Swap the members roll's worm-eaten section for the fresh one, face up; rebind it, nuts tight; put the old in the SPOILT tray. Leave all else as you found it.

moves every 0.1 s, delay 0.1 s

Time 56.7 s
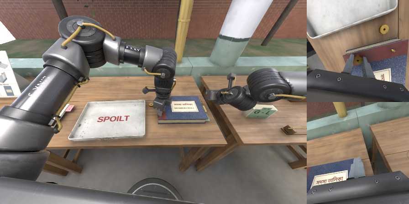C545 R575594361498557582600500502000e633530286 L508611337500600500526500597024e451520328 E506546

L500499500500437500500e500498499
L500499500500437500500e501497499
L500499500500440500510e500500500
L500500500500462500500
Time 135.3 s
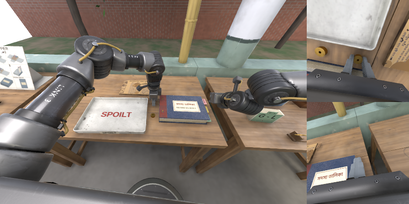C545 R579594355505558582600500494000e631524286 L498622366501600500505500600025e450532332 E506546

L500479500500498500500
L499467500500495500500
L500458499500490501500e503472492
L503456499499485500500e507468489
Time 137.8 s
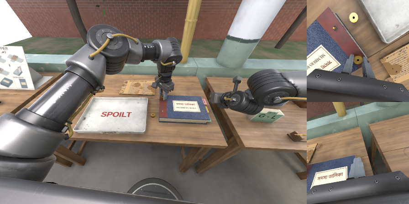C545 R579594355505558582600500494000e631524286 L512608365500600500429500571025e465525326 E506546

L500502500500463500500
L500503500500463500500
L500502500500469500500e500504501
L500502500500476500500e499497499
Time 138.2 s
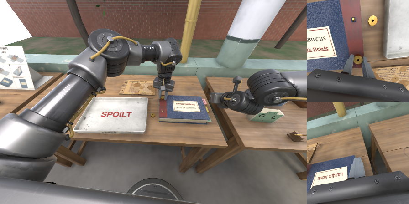C545 R579594355505558582600500494000e631524286 L512609365500600500404500527025e465528327 E506546

L500501500500486500500
hold
hold
hold
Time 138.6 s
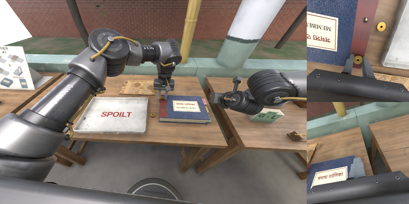C545 R579594355505558582600500494000e631524286 L512609365500600500401500510024e465527326 E506546

L500500500500524500500
L501501501500549500500
L501501501500562500500
L501500501500563500500e501485494
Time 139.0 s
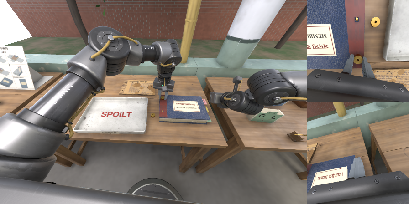C545 R579593355505558582600500494000e631524286 L512609365500600500414500551024e466525326 E506546

L500501500500563500500
L500501500500564500500e500492497
L500501500500564500500e499500500
L500501500500564500500e499500500
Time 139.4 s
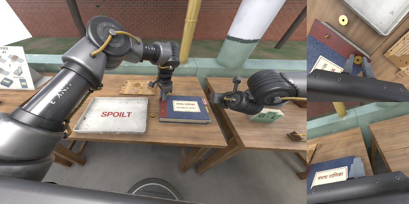C545 R579594355505558582600500494000e631524286 L512609365500600500485500599024e466521324 E506546

L500501500500563500500e499500500
L500501500500563500500e499500500
L500501500500563500500e498502501
L500501501500563500500e499501500
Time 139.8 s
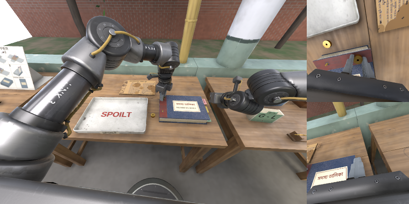C545 R579594355505558582600500494000e631524286 L512609365500600500568500574024e466521324 E506546

L500501501500563500500e499498499
L500501501500563500500e498500500
L499501501500563500500e498501501
L500501501500563500500e497500500
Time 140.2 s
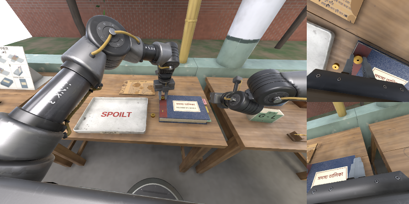C545 R579594355505558582600500494000e631524286 L512610365500600500600500494024e466521324 E506546

L500501501500563500500e500499499
L500500501500563500500e499500500
L500500501500563499500e498501501
L500501501500563499500e499501501
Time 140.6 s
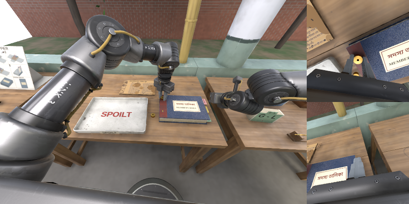C545 R579594355505558582600500494000e631524286 L512610365500600500559500419024e466521324 E506546

L500501501500563500500e500501500
L500501501500563500500e500500500
L500500501500563500500e498502501
L500501501500559500510
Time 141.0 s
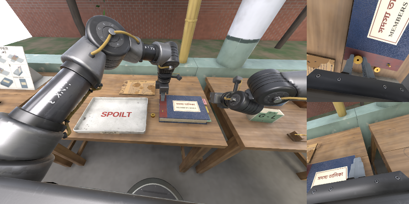C545 R579594355505558582600500494000e631524286 L512610365500600500475500403024e466521324 E506546

L500501501500539500500
L500501501500516500500
hold
L500499500500496500500
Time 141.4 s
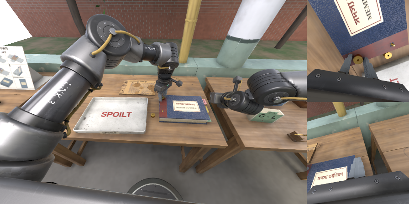C545 R579594355505558582600500494000e631524286 L512610365500600500435500424034e466520324 E506546

L500498499500475500500
L501499499500452500500
L500500500500440500500
L500500500500437500500
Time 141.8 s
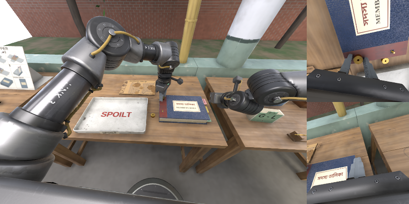C545 R579594355505558582600500494000e631524286 L512610365500600500473500404034e466523325 E506546

L500500500500437500500
L500500500500437500500e499506502
L499500500500437500500e501499500
L500499499500437500500e500499500
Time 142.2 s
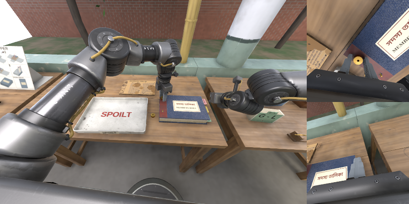C545 R579594355505558582600500494000e631524286 L512610365500600500557500418034e465526326 E506546

L500499499500437500500e500500500
L500500500500437500500e500500500
L500500500500437500500e500499500
L500500500500437500500e500499500
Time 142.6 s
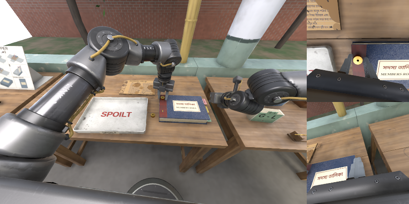C545 R579594355505558582600500494000e631524286 L512609365500600500600500493034e465526326 E506546

L500500500500437500500e500498499
L500500500500437500500e502499499
L499499500500437500500e500500500
L499500500500437500500e499502501
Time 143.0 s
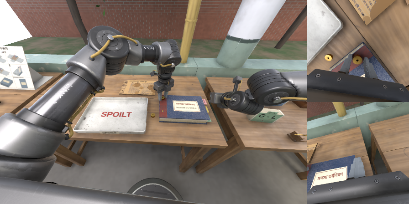C545 R579594355505558582600500494000e631524286 L512609365500600500569500573034e465526326 E506546

L499500500500437500500e500500500
L500500500499437500500e502500499
L500499499499437500500e499501500
L500500499500437500500e499502501
